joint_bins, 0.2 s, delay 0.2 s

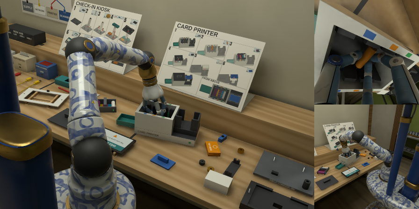R joints -52 51 -58 90 30 59 68, 571 68 76, 7 -26 -96, 22 -94 27, 17, tips 0 -19 147, 10 12 145, -11 11 145. Torso joints 467. Base. Camera -497 -477 817, 77 40 -50, 49 -87 7

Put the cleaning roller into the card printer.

128 127 128 128 127 129 128 42 128 125 128 130 129 128 125 129 128 128 128 128 128
